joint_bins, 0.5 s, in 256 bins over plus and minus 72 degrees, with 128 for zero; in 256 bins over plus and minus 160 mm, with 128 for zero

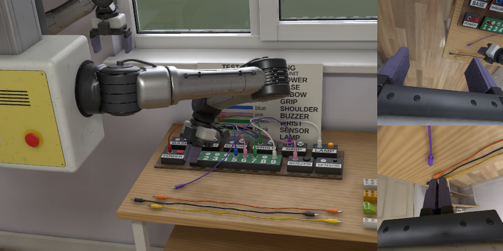R joints 77 57 -111 107 105 -67 73, 374 -270 97, -42 26 -87, -52 -85 -1, 2. L joints 83 11 -64 91 83 -115 78, 506 -7 399, 0 0 -100, 0 -100 0, 94. Torso joints 491. Base. Camera -1072 -758 974, 85 28 -45, 27 -96 -9

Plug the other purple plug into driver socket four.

98 119 140 93 181 122 102 52 128 128 128 128 128 128 128 255 128 128 128 128
